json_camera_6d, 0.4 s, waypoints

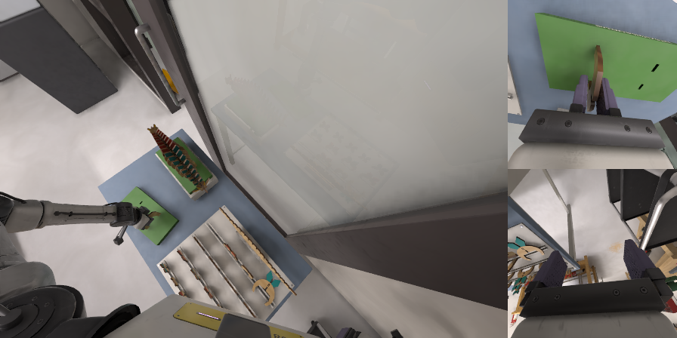R 317 572 564, -14 61 78, 60 68 -42, 94. L -489 233 832, 0 37 93, -82 -53 21, 18. Camera 940, 0 -37 -93
{"right": {"position": [0.317, 0.572, 0.564], "rotation": [0.787, -0.408, 0.462, 0.600, 0.679, -0.422], "gripper": 0.094}, "left": {"position": [-0.489, 0.233, 0.832], "rotation": [-0.576, 0.759, -0.304, -0.817, -0.535, 0.214], "gripper": 0.018}}

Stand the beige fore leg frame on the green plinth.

{"right": {"position": [0.317, 0.572, 0.564], "rotation": [0.787, -0.408, 0.463, 0.600, 0.679, -0.422], "gripper": 0.094}, "left": {"position": [-0.488, 0.221, 0.803], "rotation": [-0.579, 0.757, -0.303, -0.815, -0.539, 0.213], "gripper": 0.018}}
